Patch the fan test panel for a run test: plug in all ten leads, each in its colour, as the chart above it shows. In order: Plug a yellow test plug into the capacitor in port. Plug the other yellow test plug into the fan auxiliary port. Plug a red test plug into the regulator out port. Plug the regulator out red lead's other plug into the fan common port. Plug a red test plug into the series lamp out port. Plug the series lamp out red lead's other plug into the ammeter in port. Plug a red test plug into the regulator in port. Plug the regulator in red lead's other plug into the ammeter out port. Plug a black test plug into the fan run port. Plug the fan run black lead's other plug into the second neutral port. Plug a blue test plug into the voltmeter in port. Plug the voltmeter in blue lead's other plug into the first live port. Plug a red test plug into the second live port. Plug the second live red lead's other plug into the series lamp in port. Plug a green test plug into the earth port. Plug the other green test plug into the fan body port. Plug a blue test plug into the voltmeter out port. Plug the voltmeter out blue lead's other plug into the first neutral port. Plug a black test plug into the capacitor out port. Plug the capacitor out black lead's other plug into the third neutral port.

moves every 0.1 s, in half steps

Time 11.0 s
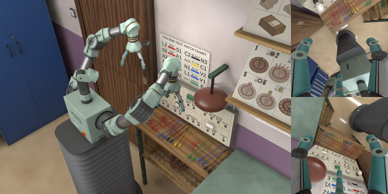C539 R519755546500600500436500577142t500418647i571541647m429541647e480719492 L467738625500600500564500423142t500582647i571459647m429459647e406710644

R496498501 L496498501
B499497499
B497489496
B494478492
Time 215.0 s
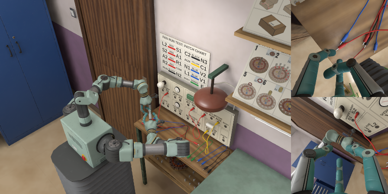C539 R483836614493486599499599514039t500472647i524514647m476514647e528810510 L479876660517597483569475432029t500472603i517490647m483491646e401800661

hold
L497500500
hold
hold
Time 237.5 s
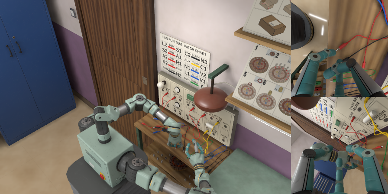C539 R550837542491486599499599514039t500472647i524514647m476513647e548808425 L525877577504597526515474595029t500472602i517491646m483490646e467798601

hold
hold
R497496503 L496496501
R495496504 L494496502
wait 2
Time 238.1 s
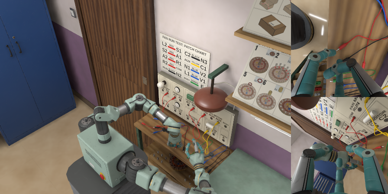C539 R550837543491486599499599514039t500472647i524514647m476513647e548808425 L525877578504597526515474595029t500472602i517491646m483490646e467798601

hold
hold
L498504507
L499512511500498500500
L501528523
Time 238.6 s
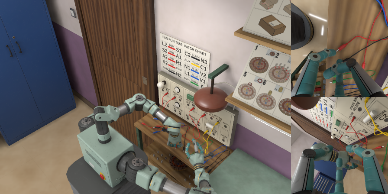C539 R550837543491486599499599514039t500472647i524514647m476513647e548808425 L525878579504597526515474595029t500472602i517491646m483490646e467799601

L502538527500496500500
L503544529
L502542524
L498534517500498500500
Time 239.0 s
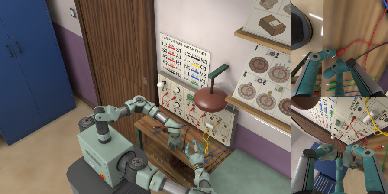C539 R550837543491486599499599514039t500472647i524514647m476513647e548808425 L525884583503597526513474596029t500472602i517491646m483490646e466803602

L499522511
L498512504
hold
Lm500500501
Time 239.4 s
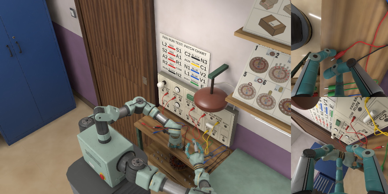C539 R550836543491486599499599514039t500472647i524514647m476513647e548808425 L525886583503597526513474596028t500472602i517491646m483491646e466805602

Li499498501
Li499497501m500499502
hold
Li491502501m509504501
Li483509490m517509490
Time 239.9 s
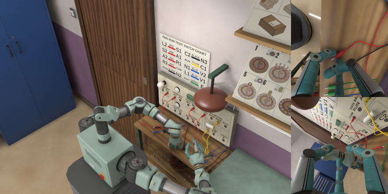C539 R550837543491486599499599514039t500472647i524514647m476513647e548808425 L526886583503597526513474596025t500472602i515491647m486492647e466805602

Li485508490m515508490
Li490504493m511503493
Li491500496m510499496
R496496498
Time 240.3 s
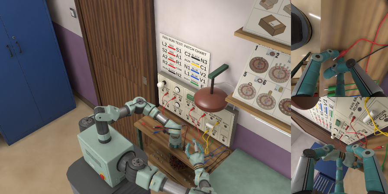C539 R550837543491486599499599514039t500472647i524514647m476513647e548808425 L526887584503597526513474596018t500472602i511496644m489498644e466806602

L497496500t500500499
hold
hold
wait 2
L497488500
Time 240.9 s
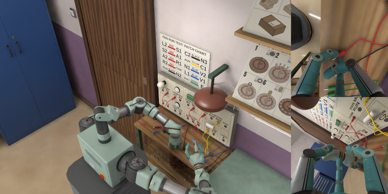C539 R550837543491486599499599514039t500472647i524514647m476513647e548808425 L526887584503597526513474596019t500472601i512496644m489497644e466806602

L497478500
L496458501500508500500
L497444503501518502500
L498438504504540505500
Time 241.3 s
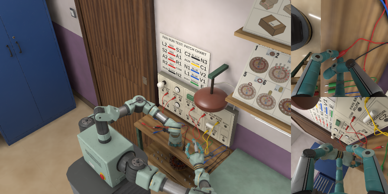C539 R550837543491486599499599514039t500472647i524514647m476513647e548808425 L526883584504597526516474595018t500472602i512496644m489497644e466802602

L501438507504560507500
L500446510506578511500
L502454512507590512500
L500458513509596514500
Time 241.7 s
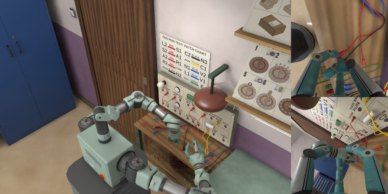C539 R550837543491486599499599514039t500472647i524514647m476513647e548808425 L526874585509596526548473584019t500472601i512496644m489497644e464794604

L500462513509598514500
L502462514507600515500
L503462513506600513500
R494496502 L503462513507600512500
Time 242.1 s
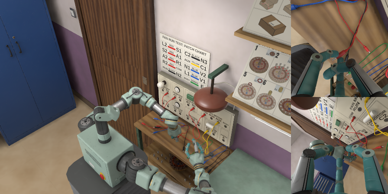C539 R550837543491486599499599514039t500472647i524514647m476513647e548808425 L527869587514596524584475548019t500472601i512496644m489497644e462788607

R491496508500502500500 L500460513507600512500
R481496521503506500500 L499458514509600511500
R470496536504510502500e514516533 L497454513511602507500
R458498553507510502500 L492450512513600503500
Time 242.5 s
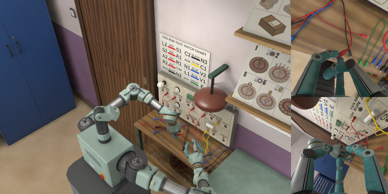C539 R548836545493485599499599515039t500472647i524514647m476513647e549809427 L528864589520596519598480500018t500472602i512496644m489497644e458782610

R448496566507510502500 L489444512514600498500
R444496573504510502500 L486442511515600496500
R440496575 L486440511515600496500
R440496575 L486438511515602496500
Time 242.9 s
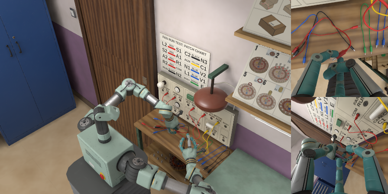C539 R541836555498482598498598518039t500472647i524514647m476513647e552814436 L527856590530595513584480450019t500472601i512495644m489497644e451776615

R442494577500500500500e522526583 L486438511513602494500
R442494577499494498500 L487438513513602494500
R443494578496492498500 L487438513513600494500
R447500577493490498500 L487440513513596494500
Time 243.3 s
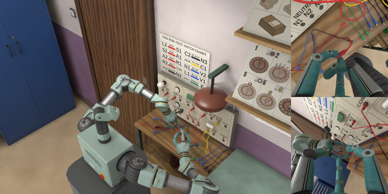C539 R533836566497482598498598518039t500472647i524514647m476513647e555818448 L525847592536593502548484414018t500472602i512495644m489497644e443772619

R453506578493490498500 L489442512513590494500
R464518576495490497500 L491454508511576494500
R474526576496492498500 L492464506507558496500
R483528564
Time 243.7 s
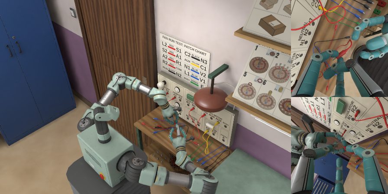C539 R527838578492485599499599515039t500472647i524514647m476513647e556820460 L524840593538592492508488401019t500472601i512495644m489497644e438770622

R488524549e499516558 L496486501502518499500
R493516529
hold
hold
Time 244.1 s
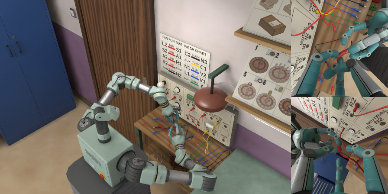C539 R526841584491486599498599514039t500472647i524514647m476513647e556822466 L524838593537592490500489401019t500472601i512495644m489497644e437770622

hold
hold
hold
hold
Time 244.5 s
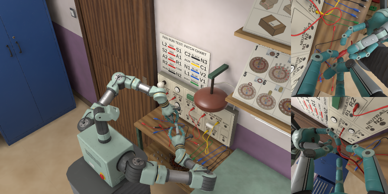C539 R526842584491486599498599514039t500472647i524514647m476513647e556822467 L524838593537592490500489401019t500472602i512495644m489497644e437770622

hold
L497498500502500499500
hold
hold
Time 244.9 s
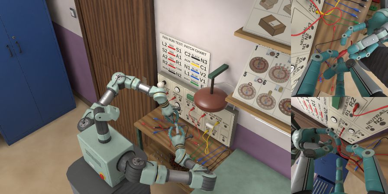C539 R526842584491486599499599514039t500472647i524514647m476513647e556822467 L524838593537592490500489401019t500472601i512495644m489497644e437770622

hold
hold
hold
hold
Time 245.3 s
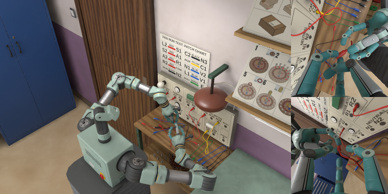C539 R526842584491486599498599514039t500472647i524514647m476513647e556822467 L524838593538592490500490401018t500472602i512495644m489497644e437770622

hold
hold
hold
hold
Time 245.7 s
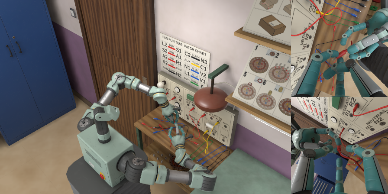C539 R526842584491486599498599514039t500472647i524514647m476513647e556822467 L524838593538592490500490401019t500472601i512495644m489497644e437770622

R497496503499500498500t500503500i497498500m504498500
R498494507497498497500t500505500i496497500m505497500
R497492515496496493500t500505500i496497500m505497500
R499490521495496491500t500505500i495497500m505497500
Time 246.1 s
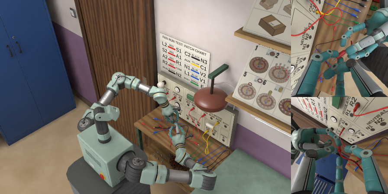C539 R526841586489487599500599513029t500477646i520512647m481511647e556821467 L524838593538592490500490401019t500472601i512495644m489497644e437770622

R498490523495496491500t500505500i495497500m505497500
R498490520495496491500t500505500i495497500m506497500
R497494513t500505500i495497500m506497499
Rt500505500i495497500m506497499
